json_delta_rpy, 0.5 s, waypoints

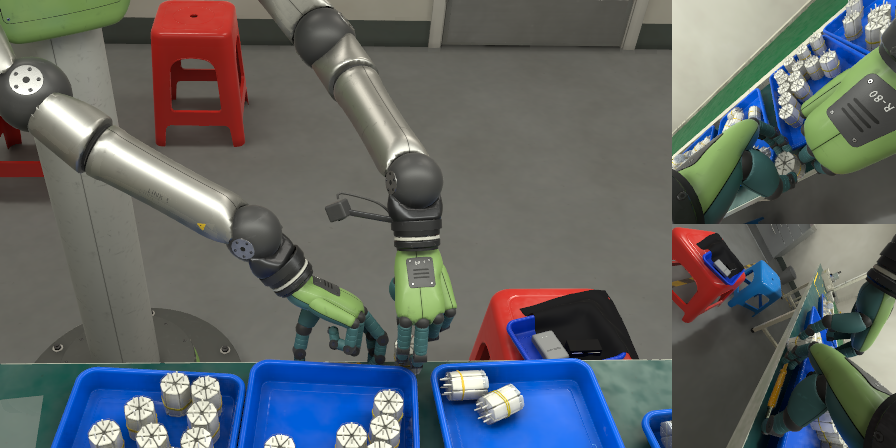R 679 152 15, 35 -15 -93, 45 89 3, 85, tips 15 -6 124, 23 95 126, 6 93 125, -9 41 61, -21 40 55. L 724 230 51, 1 1 -100, -91 42 0, 29, tips 14 -24 124, 24 -66 125, 7 -69 125, -10 -43 56, -22 -42 51. Camera 1277 -233 862, -65 40 -65, 51 86 3

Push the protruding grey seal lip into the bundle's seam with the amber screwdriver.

{"right": {"position": {"x": -8.5, "y": -12.3, "z": -1.3}, "rotation": {"roll": -0.2, "pitch": 0.1, "yaw": 0.0}, "grip": 0.75, "thumb": {"thumb_x": 0.3, "thumb_y": 10.8, "thumb_z": 1.3}, "index": {"index_x": 0.2, "index_y": -1.7, "index_z": 0.0}, "middle": {"middle_x": 0.0, "middle_y": -2.2, "middle_z": 0.0}, "ring": {"ring_x": -0.2, "ring_y": 0.9, "ring_z": -2.2}, "little": {"little_x": 0.0, "little_y": 0.1, "little_z": -1.1}}, "left": {"position": {"x": -0.9, "y": -1.3, "z": -2.7}, "rotation": {"roll": -0.2, "pitch": 0.3, "yaw": -0.1}, "grip": 0.14, "thumb": {"thumb_x": 4.6, "thumb_y": -28.0, "thumb_z": -9.0}, "index": {"index_x": -2.1, "index_y": 13.4, "index_z": -3.8}, "middle": {"middle_x": -0.5, "middle_y": 14.7, "middle_z": -4.9}, "ring": {"ring_x": -0.3, "ring_y": 0.5, "ring_z": -0.2}, "little": {"little_x": 0.4, "little_y": 0.0, "little_z": -0.1}}}
